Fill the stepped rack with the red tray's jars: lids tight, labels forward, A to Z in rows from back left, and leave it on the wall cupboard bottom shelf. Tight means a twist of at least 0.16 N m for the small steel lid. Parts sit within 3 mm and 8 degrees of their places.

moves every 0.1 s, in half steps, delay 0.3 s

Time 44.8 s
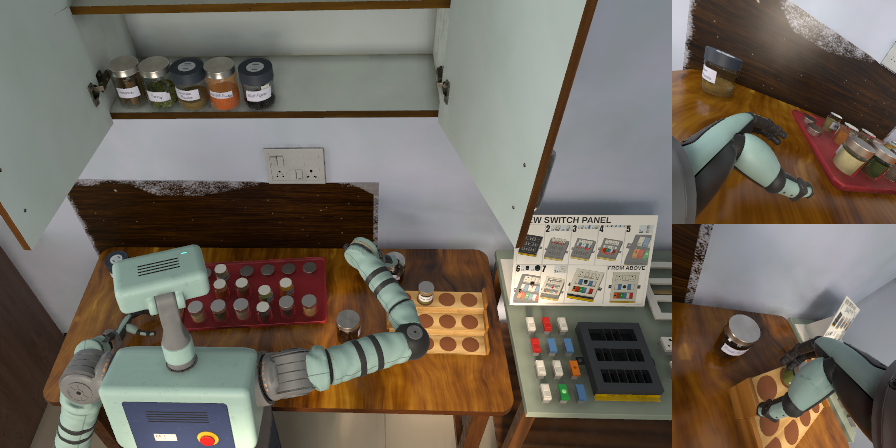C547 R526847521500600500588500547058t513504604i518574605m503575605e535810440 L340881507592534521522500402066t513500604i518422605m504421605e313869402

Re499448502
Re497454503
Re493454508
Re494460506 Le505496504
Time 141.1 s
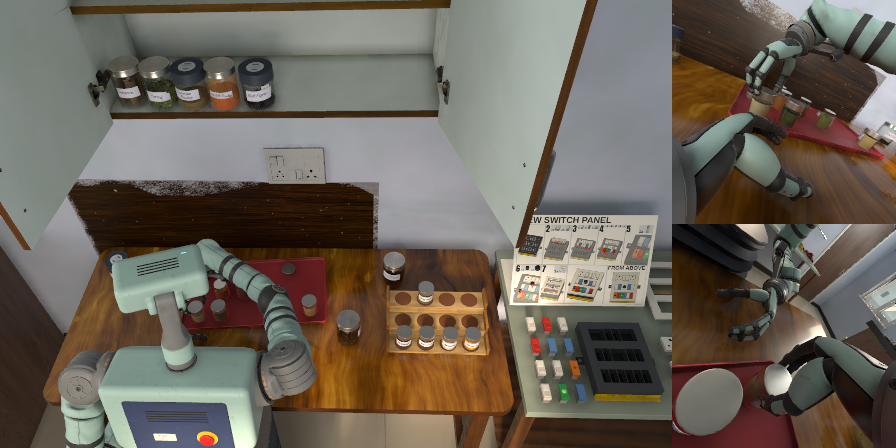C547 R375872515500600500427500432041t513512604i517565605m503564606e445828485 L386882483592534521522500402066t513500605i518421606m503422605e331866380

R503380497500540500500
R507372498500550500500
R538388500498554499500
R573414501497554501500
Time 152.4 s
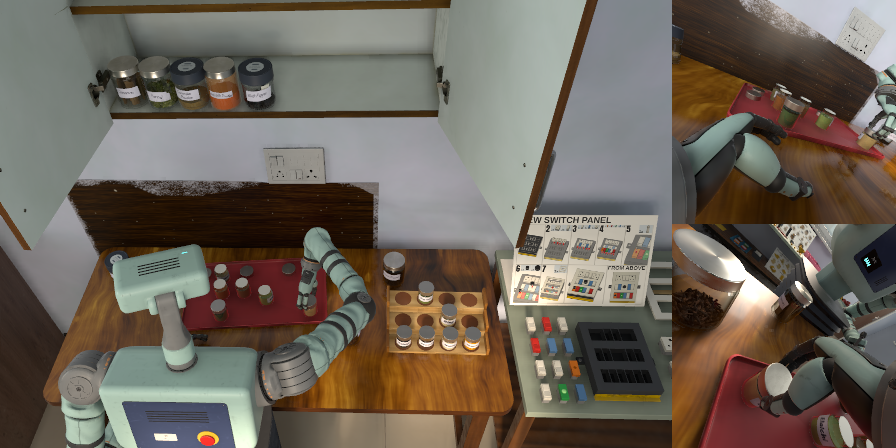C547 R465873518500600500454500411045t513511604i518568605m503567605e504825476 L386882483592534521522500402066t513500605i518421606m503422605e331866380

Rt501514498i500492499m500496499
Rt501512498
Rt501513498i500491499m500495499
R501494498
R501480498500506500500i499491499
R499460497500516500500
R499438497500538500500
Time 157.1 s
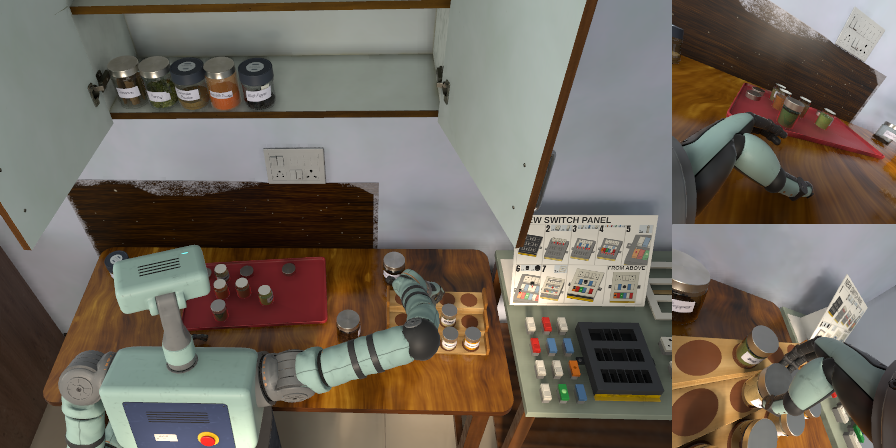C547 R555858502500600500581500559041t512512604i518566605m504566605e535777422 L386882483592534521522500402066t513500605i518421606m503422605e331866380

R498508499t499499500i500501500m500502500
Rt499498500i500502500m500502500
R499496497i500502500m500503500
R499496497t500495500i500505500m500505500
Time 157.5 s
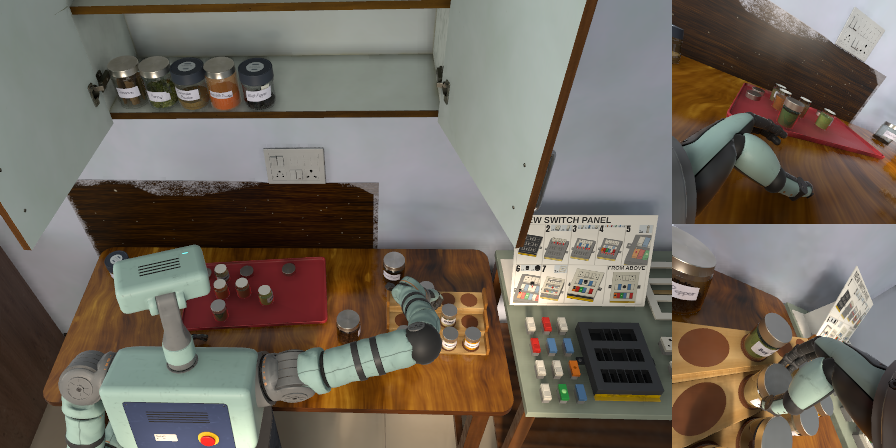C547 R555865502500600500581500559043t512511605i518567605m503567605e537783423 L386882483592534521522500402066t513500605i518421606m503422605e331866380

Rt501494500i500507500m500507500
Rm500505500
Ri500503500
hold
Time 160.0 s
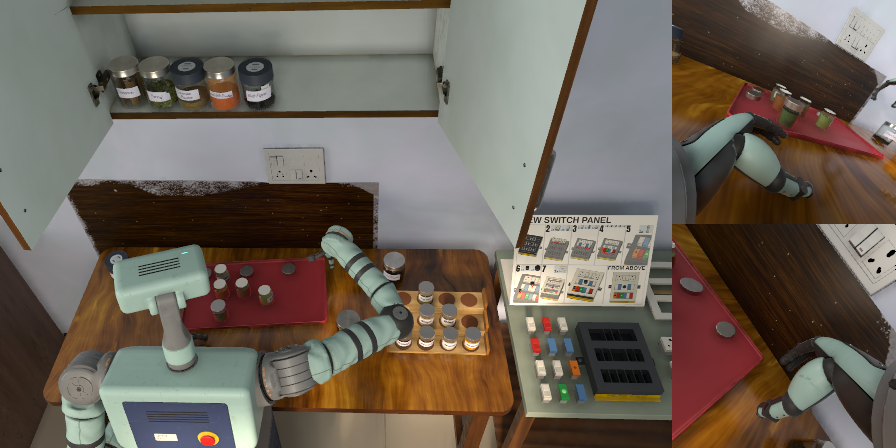C547 R479847543500600499476501597058t512504605i518575605m503574605e525814459 L386882483592534521522500402066t513500605i518421606m503422605e331866380

R409530546502458501500
R434560533502460501500
R467566518502470501500
R492556506502484501500
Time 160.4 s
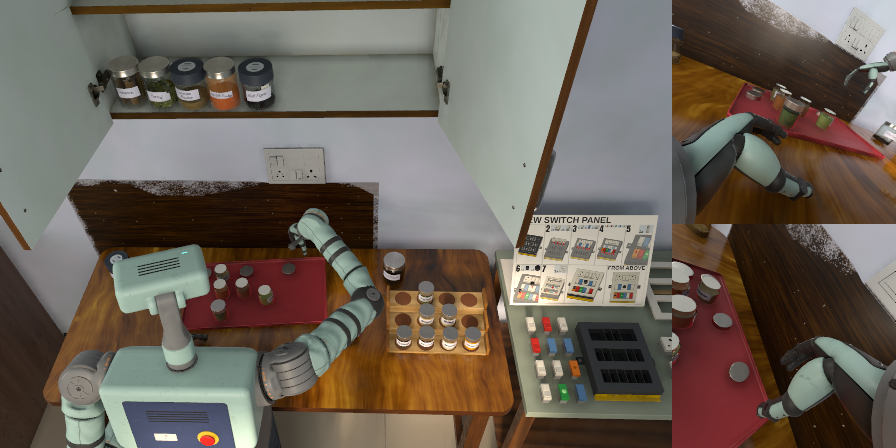C547 R455848556501600499444501583058t512504605i518575605m503574605e506818477 L386882483592534521522500402066t513500605i518421606m503422605e331866380

R503532499501494503500
R503510497
R501500496
hold
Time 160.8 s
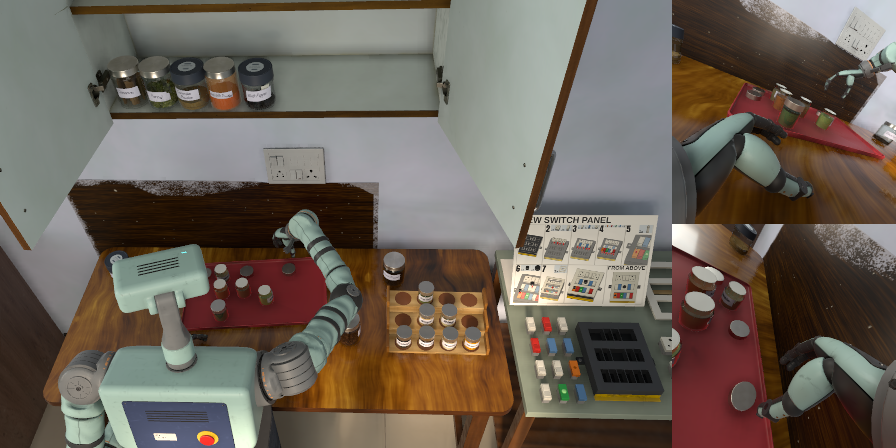C547 R445861561501600499426501568058t512504605i518575605m503574605e495824482 L386882483592534521522500402066t513500605i518421606m503422605e331866380

hold
hold
hold
R503498499
hold
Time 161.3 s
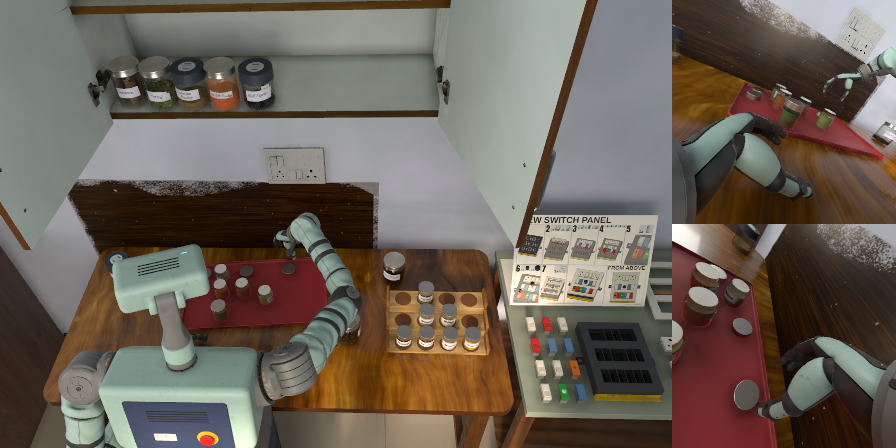C547 R445862561500600500426500567058t512504605i518575605m503574605e495825481 L386882483592534521522500402066t513500605i518421606m503422605e331866380

hold
hold
Re503488503
R499496497501498498500e513466506
Re516450509
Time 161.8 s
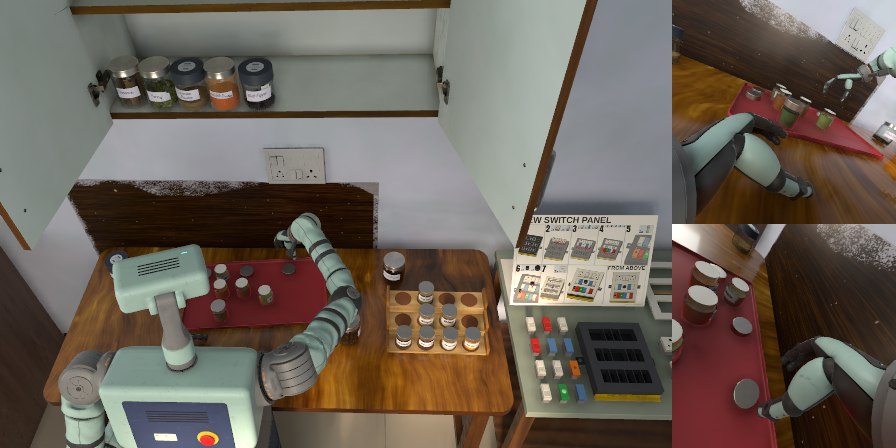C547 R446863561500600500426500568058t512504605i518575605m503574605e495825481 L386882483592534521522500402066t513500605i518421606m503422605e331866380

Re514444509
Re510444509
Re503446509
Re497448508
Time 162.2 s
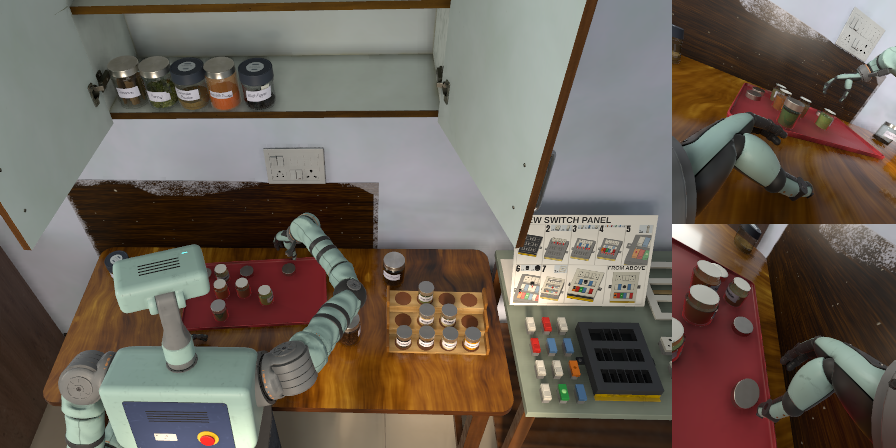C547 R445863561501600500426501567058t512504605i518575605m503574605e498818482 L386882483592534521522500402066t513500605i518421606m503422605e331866380

Re493448508
Re489448509
Re489464507
hold
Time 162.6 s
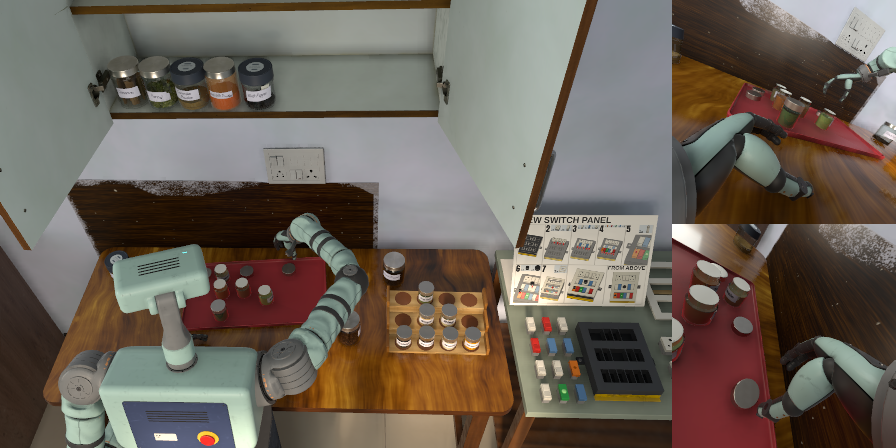C547 R446863561501600500426500567058t512504605i518575605m503574605e499806484 L386882483592534521522500402066t513500605i518421606m503422605e331866380

R501498498500500500500
hold
hold
R497512495499486502500
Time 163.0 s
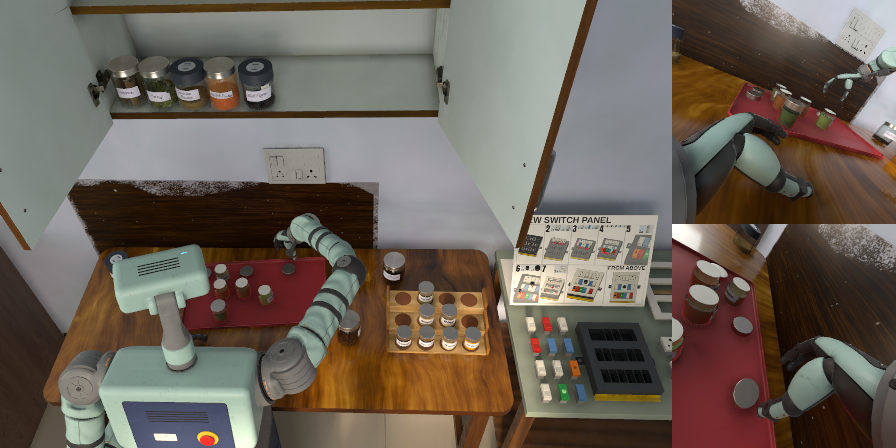C547 R446863561501600500426500567058t512504605i518575605m503574605e498798485 L386882483592534521522500402066t513500605i518421606m503422605e331866380

R494532494499474502500
R495552496500478500500
R499564497502484501500t500501500i500498500m500497500
R499562497t500504500i500496500m500495500
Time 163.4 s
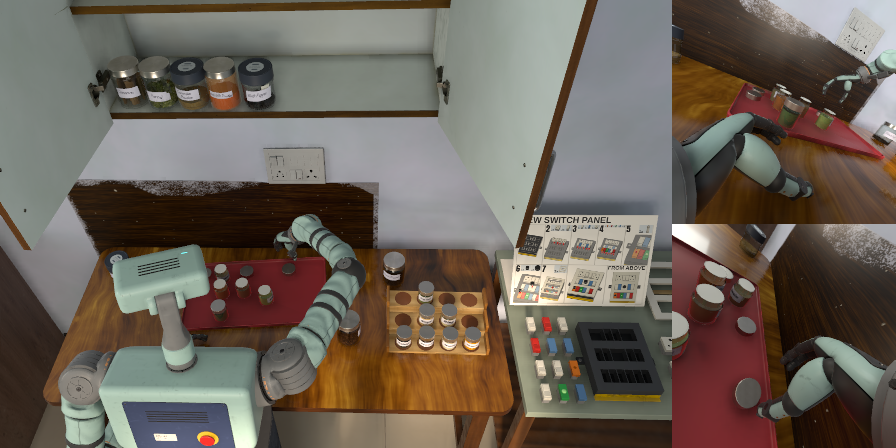C547 R446864561500600500423500564058t512504605i518575605m503574605e497800485 L386882483592534521522500402066t513500605i518421606m503422605e331866380

R499554497i500496500m500495500
R499540497t500504500i500496500m500495500e478524503
R499528497t500503500i500496500m500495500e482516503
R499512497501500498500t500504500i500495500m500495500
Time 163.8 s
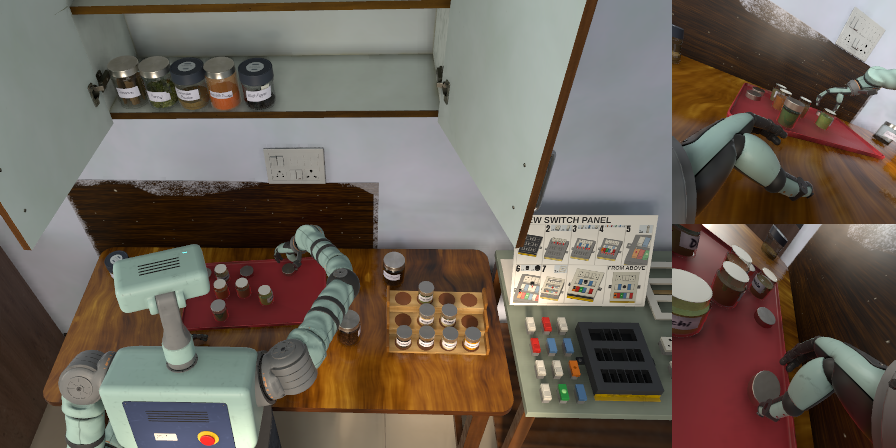C547 R445879561499600500415499553054t512506605i518572605m503571605e493812486 L386882483592534521522500402066t513500605i518421606m503422605e331866380

Ri500495500m500495500
Rt500504500i500495500m500495500
Rt500499500i500495500m500500499
R501496498i500495500m500501500
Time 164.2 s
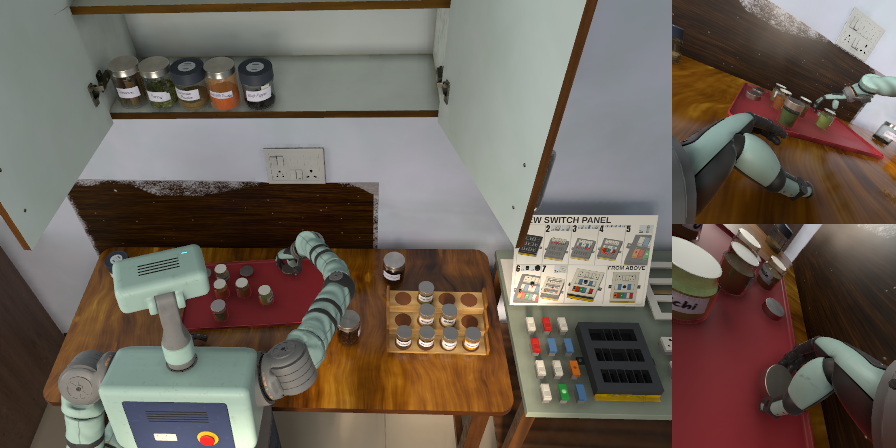C547 R445885561500600500415500553045t513509605i518567606m503566605e490816486 L386882483592534521522500402066t513500605i518421606m503422605e331866380

Rt500505499i500497499m500497499
Rt501515498i500494498m500494499
Rt502523496i500489497m500492498
Rt502523496i499487497m500492498
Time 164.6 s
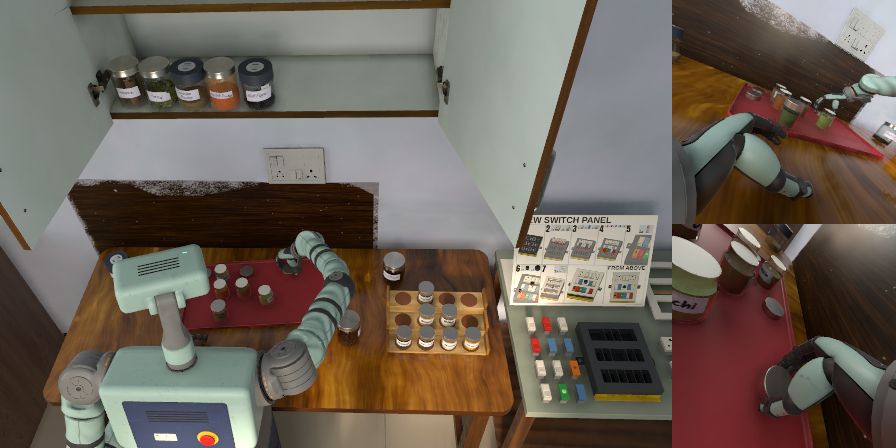C547 R445885561500600500415500553044t513508605i518563606m503565605e490816486 L386882483592534521522500402066t513500605i518421606m503422605e331866380

Rt501523496i499486497m501490498
hold
R499494497
hold
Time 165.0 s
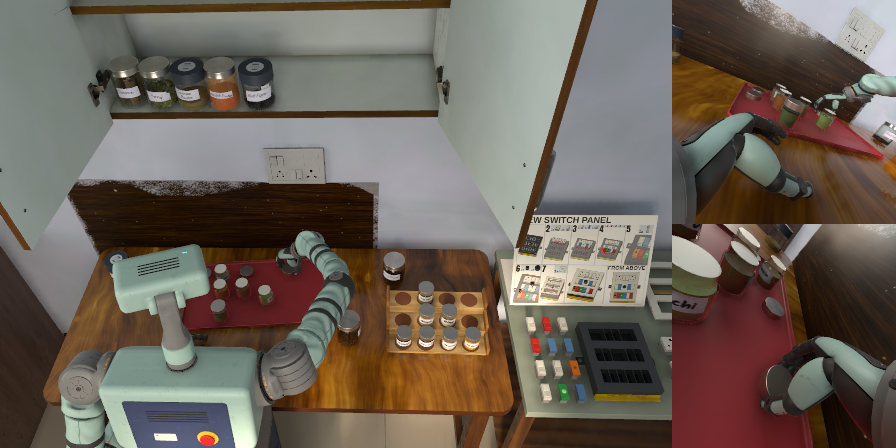C547 R445885561500600500415500553040t513511604i518562605m503564605e490816486 L386882483592534521522500402066t513500605i518421606m503422605e331866380

hold
hold
R499480496
R499460496
R499436497500498500500
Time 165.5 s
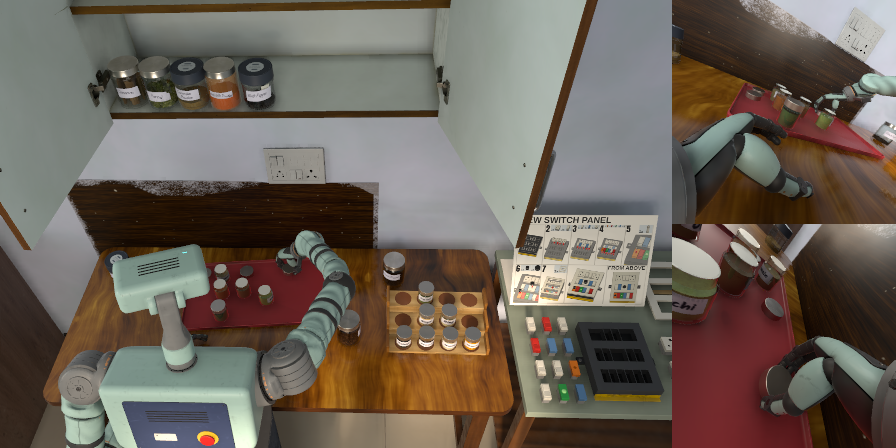C547 R445884561500600500415500553039t513511604i518562605m504563605e490816486 L386882483592534521522500402066t513500605i518421606m503422605e331866380

R499416496500492500500
R491418482500464500500
R482430467500436500500
R474454451497424501500
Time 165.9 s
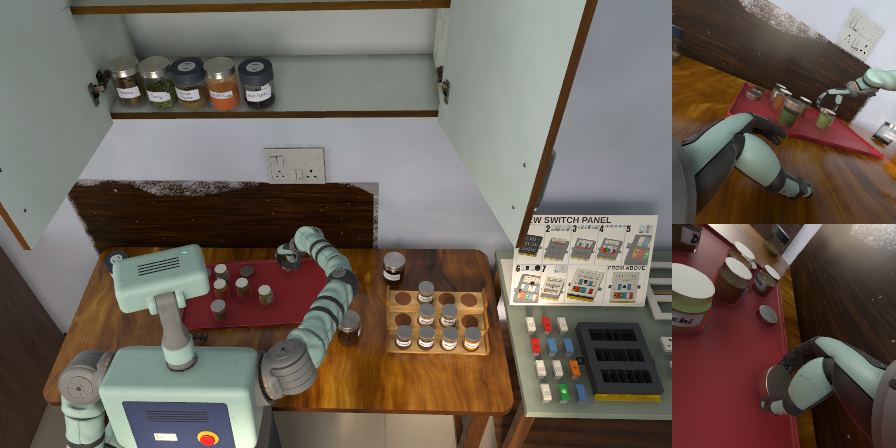C547 R445879560500600500415500553039t513511604i518562605m504563605e493811486 L386882483592534521522500402066t513500605i518421606m503422605e331866380

R468476439497422501500
R463486433500422500500
R463490433500422500500e465520510
R463492433498422499500e460520512
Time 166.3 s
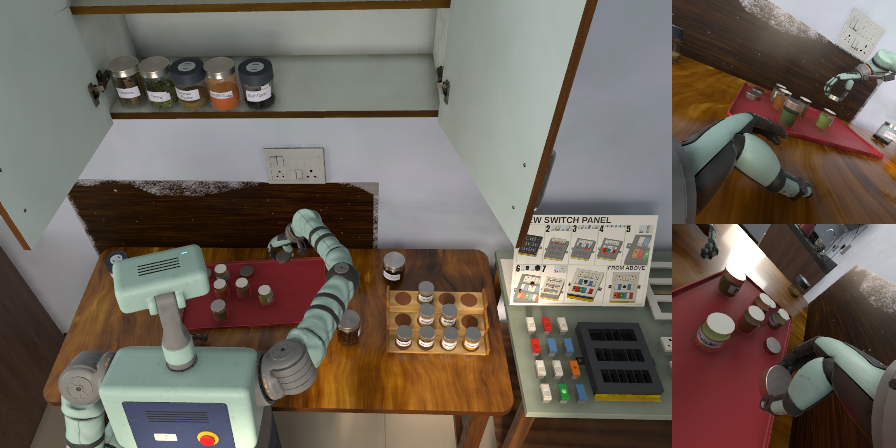C547 R441862554500600501401500515039t513511604i518562605m504563605e493807487 L386882483592534521522500402066t513500605i518421606m503422605e331866380

R465494434498424499500e460508512
R467492441498434499500e465500511
R474492451498448499500
R485496470498470499500
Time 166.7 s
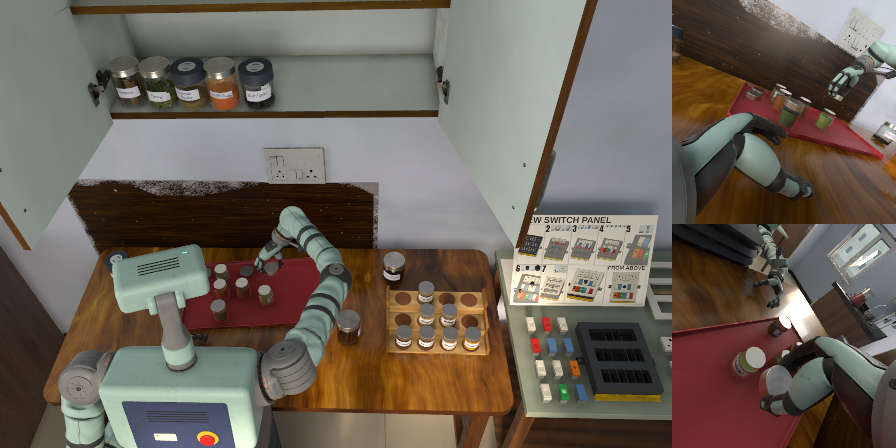C547 R434860540500600501410500457039t513511604i518562605m504563605e487810489 L386882483592534521522500402066t513500605i518421606m503422605e331866380

hold
R499498496
hold
R501500496500496500500
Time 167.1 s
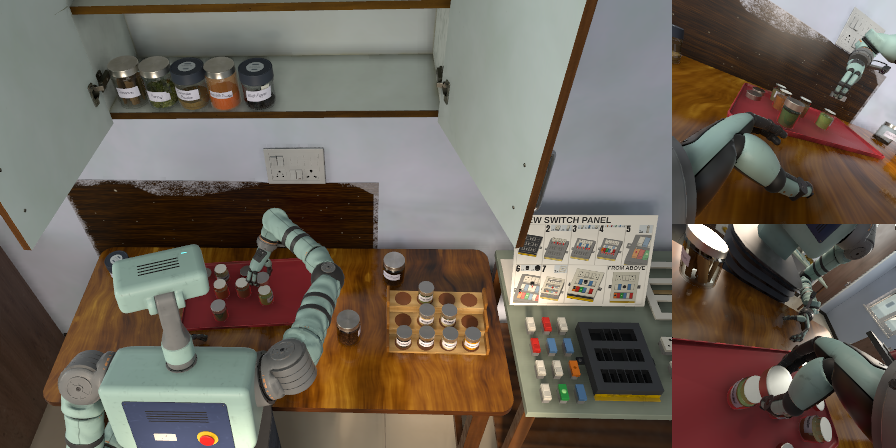C547 R428859530500600501432500426039t513511604i518562605m504563605e483810490 L386882483592534521522500402066t513500605i518421606m503422605e331866380

R503516497500472500500
R504536495500450500500
R504544495500454500500
R502542494500468500500
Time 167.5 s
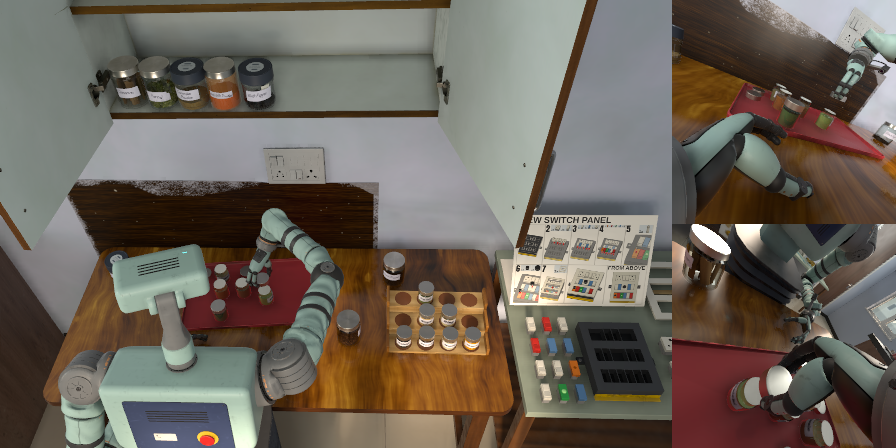C547 R428859530500600500434500425039t513511604i518562605m504563605e482810490 L386882483592534521522500402066t513500605i518421606m503422605e331866380

R501534496500484500500
R501526496501498498500
R501512496501522498500
R501502498500546500500e542522488
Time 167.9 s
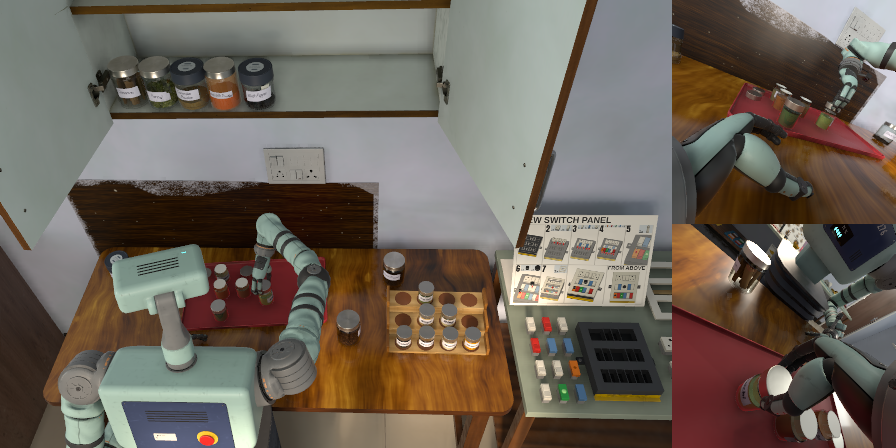C547 R429869529499600500460499408039t513511604i518562605m504563605e473814491 L386882483592534521522500402066t513500605i518421606m503422605e331866380

R499502497500568500500
R499500497500582500500
R499500497502588501500
R499500497502592501500
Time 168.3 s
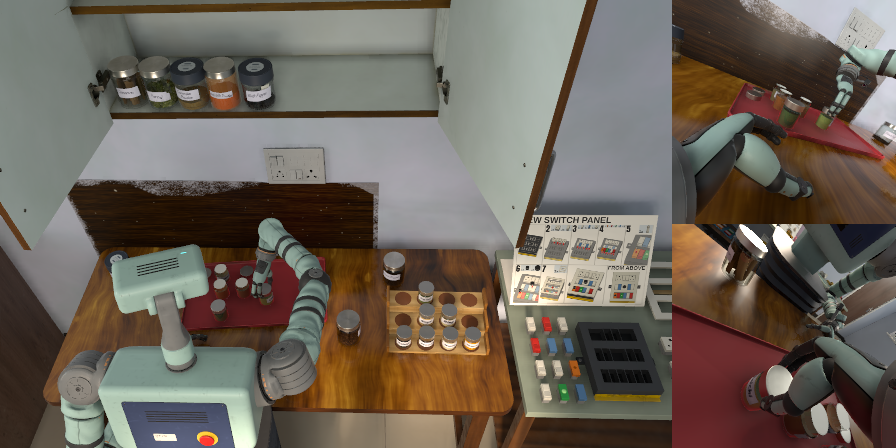C547 R429872529500600500451500413039t513511604i518562605m504563605e476818490 L386882483592534521522500402066t513500605i518421606m503422605e331866380

R501502498499592502500
R500502500499590502500
R498502499500590500500
R498502499500590500500
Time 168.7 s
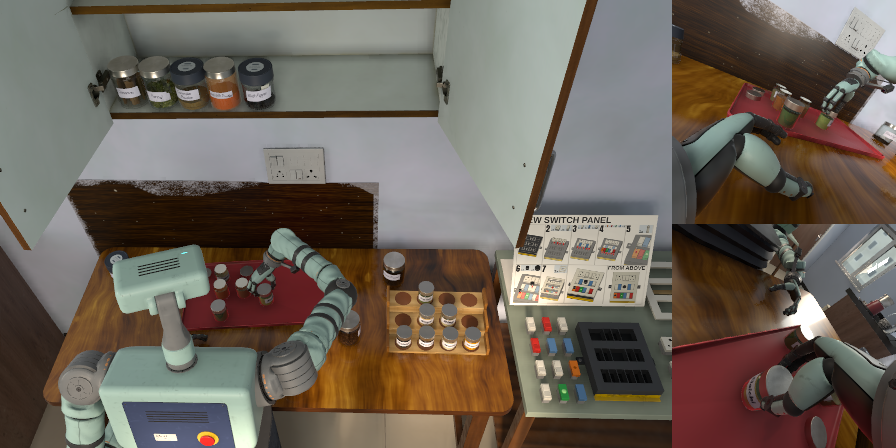C547 R428872529501600500406501466039t512511604i518562605m504563605e494821483 L386882483592534521522500402066t513500605i518421606m503422605e331866380

R498502499499590502500
R498502499499590502500
R498502499500590500500
R500502500502584501500
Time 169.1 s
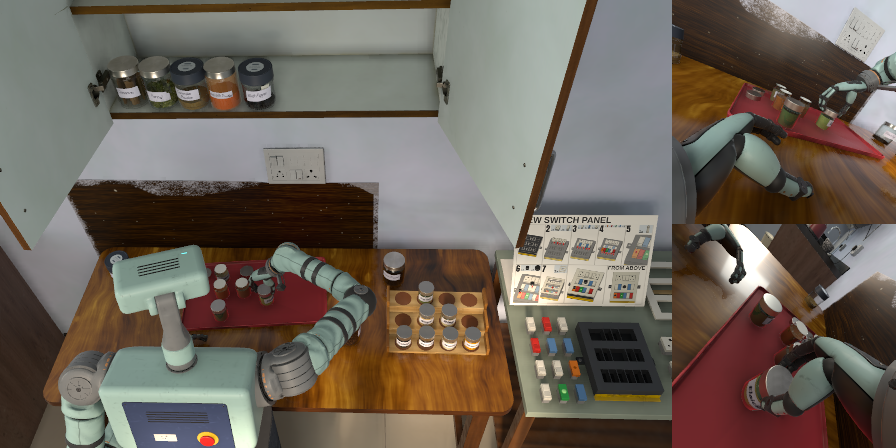C547 R428872529501600500406501533039t512511604i518562605m504563605e505819477 L386882483592534521522500402066t513500605i518421606m503422605e331866380

R500500500502552501500
R500500500502518501500
R498500499500504500500
hold
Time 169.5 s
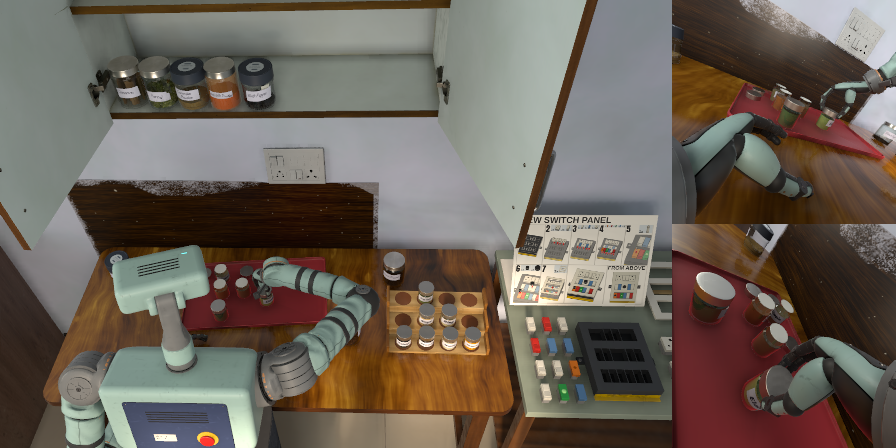C547 R428873530500600499446500584039t512511604i518562605m504563605e506819477 L386882483592534521522500402066t513500605i518421606m503422605e331866380

R501500498
hold
R501498498t503526494i500486497m500489496
R501484498t503528493i500484496
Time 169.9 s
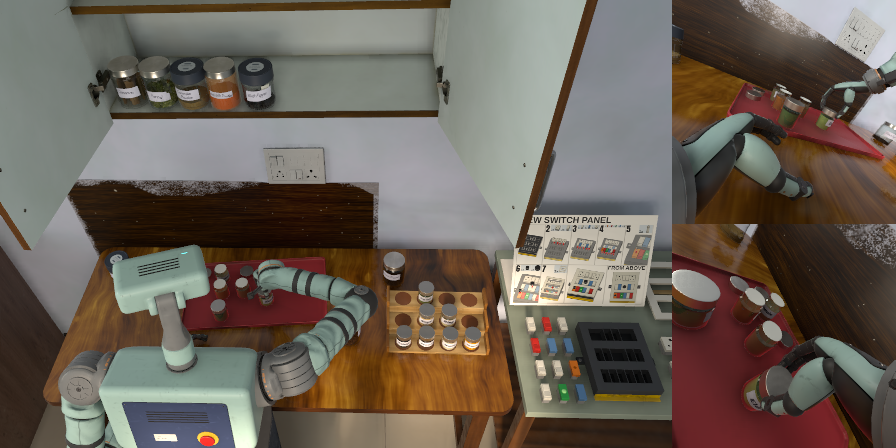C547 R428872530500600500453500588039t512510604i518561605m504563605e505820477 L386882483592534521522500402066t513500605i518421606m503422605e331866380

R499460497500498500500t503529493
R499426497500492500500
R496402492500484500500t501528493
R476402471500478500500
R453416444499474502500
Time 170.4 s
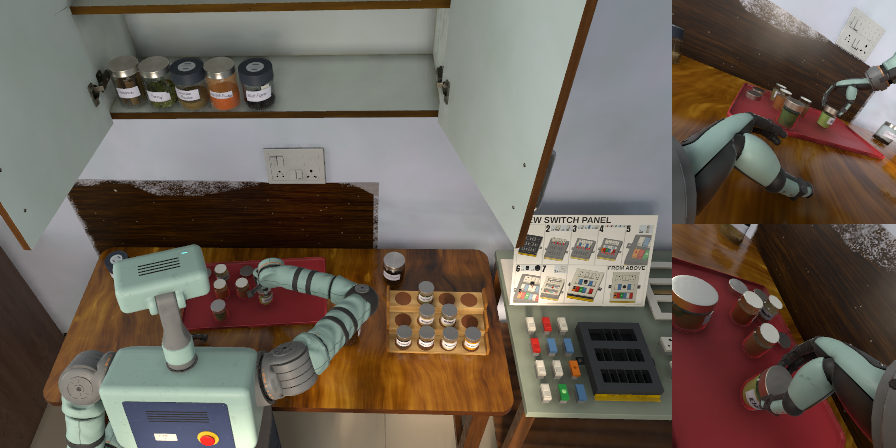C547 R428869530500600500452500588039t514511604i519561605m503563605e506818478 L386882483592534521522500402066t513500605i518421606m503422605e331866380

R431450421499472502500
R418480403500472500500
R412494397498472499500
R410496397498472499500
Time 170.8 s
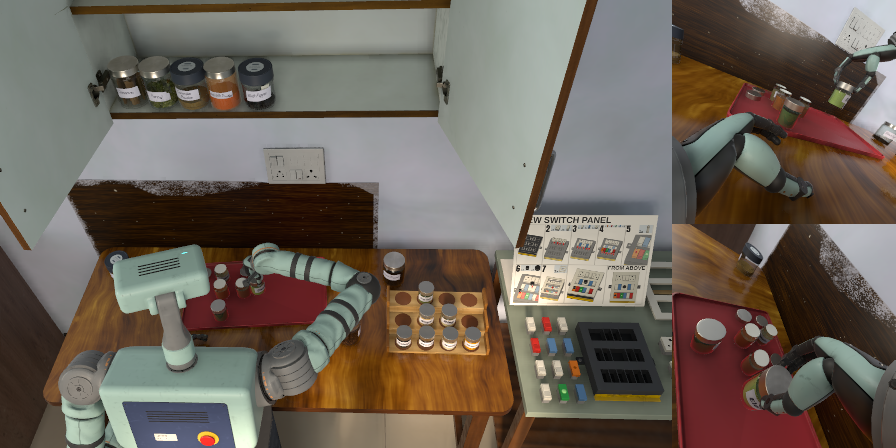C547 R422850524500600500439500580039t514511604i519561605m503563605e506806479 L386882483592534521522500402066t513500605i518421606m503422605e331866380

R410496395500472500500
R414502398499472502500 Lt500498500i500501500m500503500
R424526410497470501500 Lt500496500i500503500m500505500
R440556427500472500500 Lt500496500m500505500
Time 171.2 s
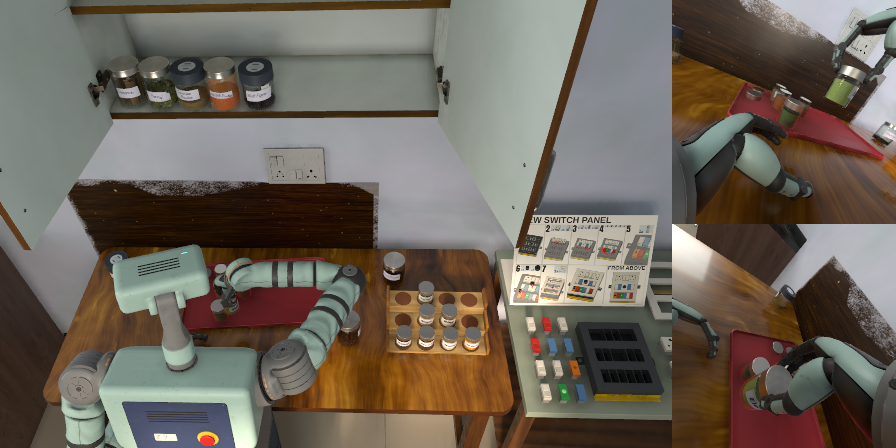C547 R404848502500600500424500565039t514511604i519561605m503563605e496806486 L386882483592534521522500402066t513500605i518421606m503422605e331866380

R466584457500476500500 Lt500496500i500503500m500505500
R490596484499480502500 Lt500496500i500503500m500505500
R501580496499486502500 Lt500496500i500503500m500505500
R503554499 Lt500496500i500503500m500505500
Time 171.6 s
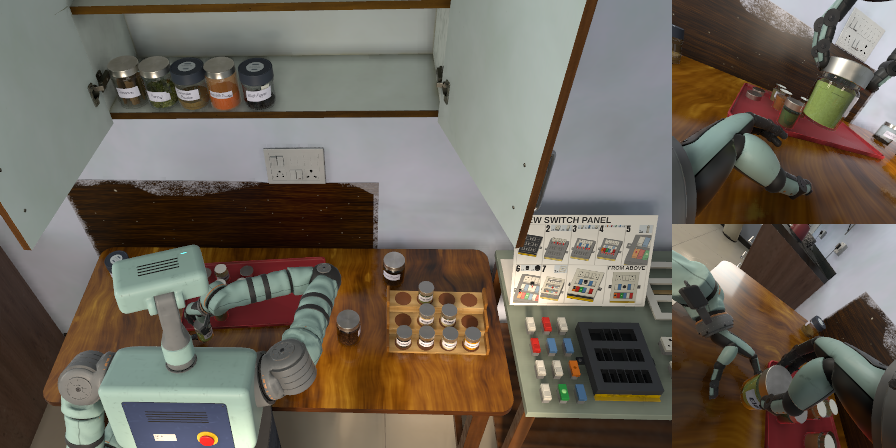C547 R387854483500600500412500547039t514511604i519561605m503563605e480813490 L386882483592534521522500402060t513497605i518423606m503426605e331866380

R503528499 Lt500501500i500503500m500505500
Li500504500m500505500
Lm500505500
Li500504500m500505500
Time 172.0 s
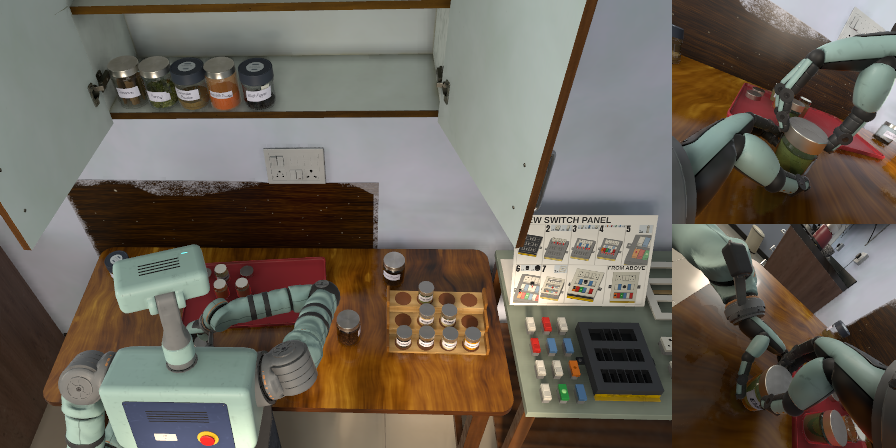C547 R385872481500600500407500538039t513511604i519561605m503563605e480826486 L386882483592534521522500402052t512493605i518427606m503432605e331866380

Li500504500m500505500
Li500504500m501500500
Li500505500m500499500
Li500505500
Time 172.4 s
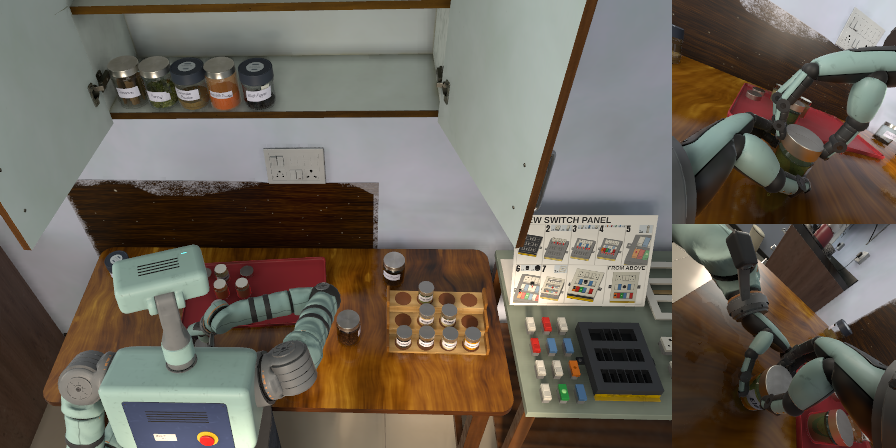C547 R385873481500600500407500538039t513511604i519561605m503563605e480827486 L386882483592534521522500402049t512495605i518431606m503438605e331866380

Li500506500
R502498501 Li500506500
Li500507500
Lt501490500i500507498m500504499
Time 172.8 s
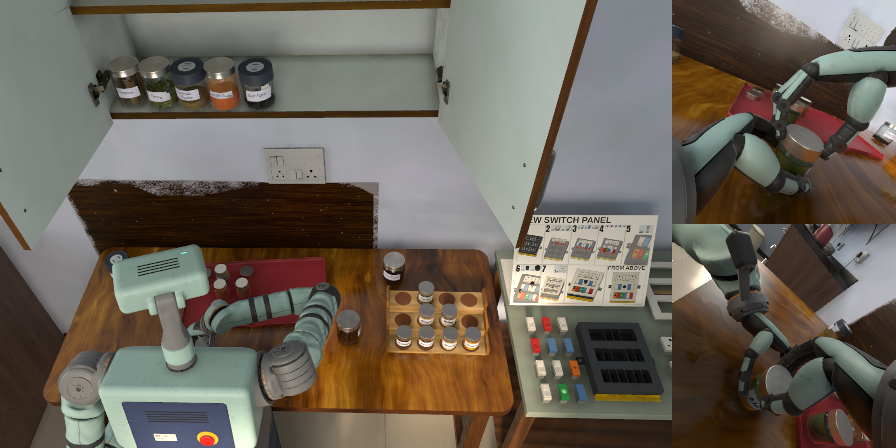C547 R385873481500600500407500538039t513511604i519561605m503563605e480827486 L386882483592534521522500402046t512495605i518436606m504437605e331866380

Lt501479498i499513496m500507498
Lt502471495i499518494m500509497
R500496500500512500500
R500498500500532500500 Lt502471495i499520494m501510498
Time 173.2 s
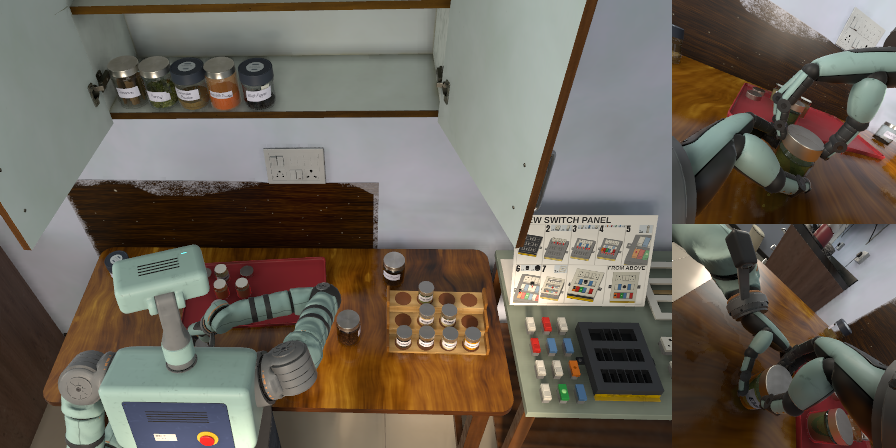C547 R386873481500600500407500538039t514511604i519561605m503563605e480827486 L386882483592534521522500402042t513494605i518440606m503439605e331866380

R498500499500552500500
R498500499500568500500 Lm501510497
R500500500501578498500
R499500502503582499500
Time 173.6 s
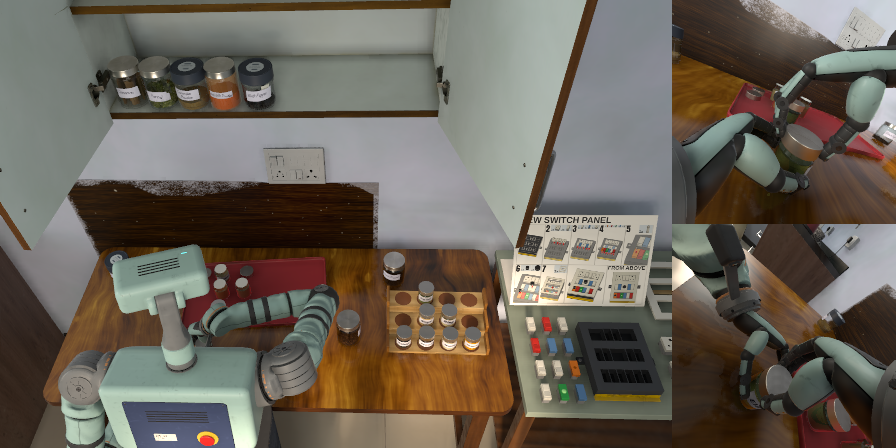C547 R386873482500600500412500548039t514511604i519561605m503563605e479829485 L386882483592534521522500402040t513492605i518440606m503439605e331866380

R499500502503582499500
R500500500501582498500e430530481
R500500500503562499500e446506493
R500498500503528499500
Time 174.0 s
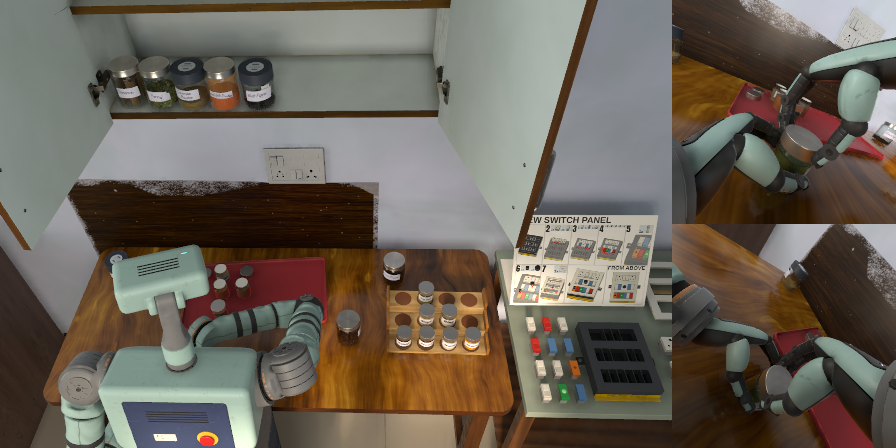C547 R385873482499600499459501591039t513511604i519561605m503563605e468837483 L386882483592534521522500402040t512492605i517440606m504439605e331866380

hold
hold
Rt501522496i498488497m500491497
R501496498500502500500t500508499i499496499m500497499
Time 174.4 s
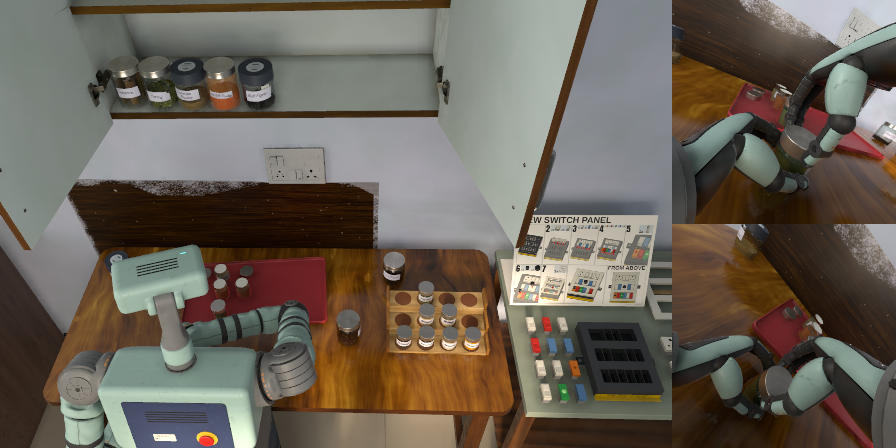C547 R385873482500600500494500600039t513510604i519561605m503563605e457840481 L386882483592534521522500402040t512492605i517440606m504439605e331866380

Rt500499500i500501500m500501500
R501496498500494500500i501501500
R503496499500460500500t501499500i501502500m500502500e536494506
R503498497500424500500t500499500i501502500m500503500
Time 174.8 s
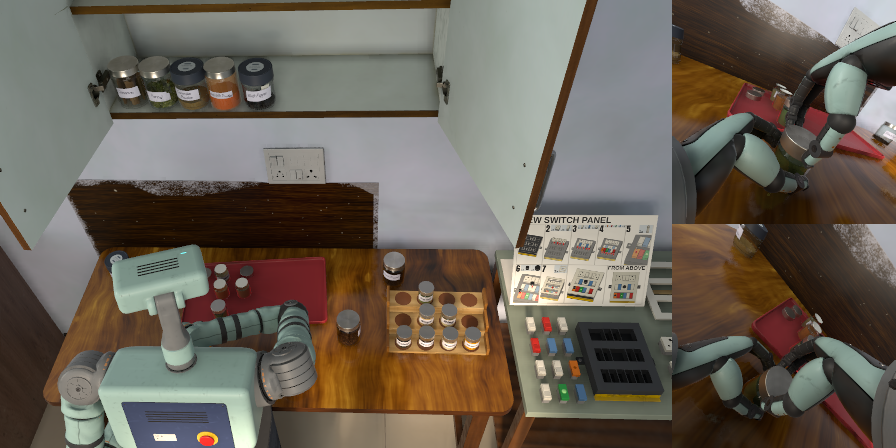C547 R385873482500600500495500600040t512510604i518561605m503563605e457840481 L386882483592534520522500402040t512492605i517440606m504439605e331866380

R505498497502408501500t500496500i500507500m500506500
R504496499501404503500t499493500i499511500m500509500
R503496499499404502500t500496500
R501496498499406502500t500499500
